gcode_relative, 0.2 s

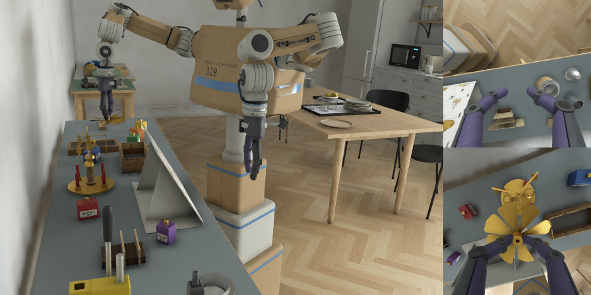R 405 -307 294, 1 -1 -100, -77 -64 0, 10, tips 0 -13 145, 0 14 146. L 444 406 287, 0 0 -100, 61 79 0, 32, tips 0 25 146, 0 -24 147. Base. Camera 1202 977 653, -71 -63 -31, -67 74 3

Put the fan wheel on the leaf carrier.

T1 G91 G1 X18.5 Y-21.3 Z-1.3 A0.0 B0.0 C0.0 S0.0
T2 G91 G1 X-0.2 Y0.5 Z-0.1 A0.0 B0.0 C0.0 S32.0
